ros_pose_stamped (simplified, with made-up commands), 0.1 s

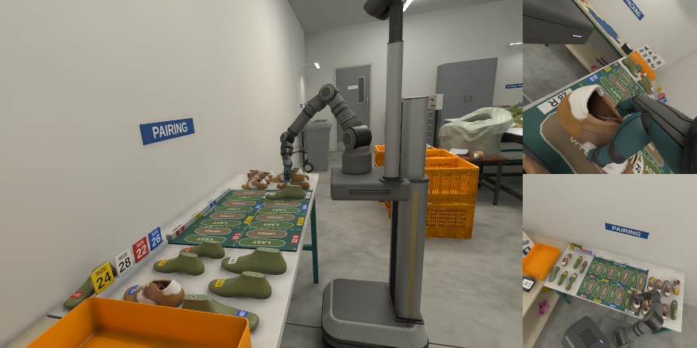R 392 -51 94, -1 1 -100, 0 100 1, 53, tips 13 5 104, 18 68 105, 3 73 105. Base. Camera 148 1282 464, 27 -93 -24, -96 -26 -9
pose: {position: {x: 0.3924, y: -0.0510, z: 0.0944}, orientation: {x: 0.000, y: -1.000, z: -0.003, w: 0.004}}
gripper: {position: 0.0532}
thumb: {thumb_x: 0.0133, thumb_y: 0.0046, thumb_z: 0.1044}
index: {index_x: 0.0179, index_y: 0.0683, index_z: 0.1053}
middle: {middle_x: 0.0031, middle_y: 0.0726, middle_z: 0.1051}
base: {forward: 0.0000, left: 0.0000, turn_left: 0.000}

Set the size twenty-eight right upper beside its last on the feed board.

pose: {position: {x: 0.3920, y: -0.0520, z: 0.0582}, orientation: {x: 0.002, y: -1.000, z: 0.003, w: 0.010}}
gripper: {position: 0.0387}
thumb: {thumb_x: 0.0139, thumb_y: 0.0185, thumb_z: 0.1036}
index: {index_x: 0.0177, index_y: 0.0590, index_z: 0.1044}
middle: {middle_x: 0.0031, middle_y: 0.0680, middle_z: 0.1044}
base: {forward: 0.0001, left: -0.0001, turn_left: 0.000}
